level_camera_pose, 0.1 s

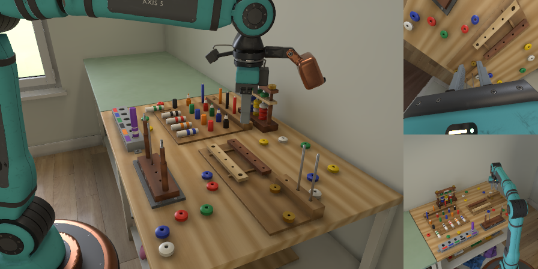R 100 279 654, 0 100 0, 17 0 99, 28. Base. Camera 1258, -1 45 89, 100 1 0
R525570413500600500517500599028 B500500500

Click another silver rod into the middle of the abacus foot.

R540570408500600500529500596028
